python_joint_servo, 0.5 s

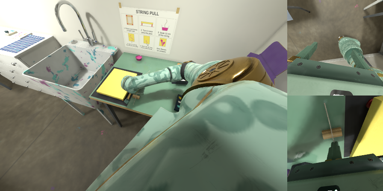R joints 39 53 -62 117 71 -124 -18, 406 -332 29, 23 -41 -88, 89 45 2, 0. L joints -2 124 -7 132 126 -67 55, 326 378 226, 0 0 -100, 0 -100 0, 110. Torso joints 357. Base. Head -49 55. Camera 107 -54 562, 38 -43 -82, -75 -66 0
right.servo_j([0.678, 0.918, -1.077, 2.043, 1.238, -2.164, -0.310])
right.gripper.move(0.000)
left.servo_j([-0.033, 2.167, -0.120, 2.296, 2.200, -1.165, 0.957])
left.gripper.move(0.110)
torso.move(0.357)
base.move(0.000, 0.000, 0.000)
head.move(-0.852, 0.961)

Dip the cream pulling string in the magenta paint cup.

right.servo_j([0.760, 1.056, -1.015, 2.151, 1.313, -2.196, -0.440])
head.move(-0.850, 0.961)
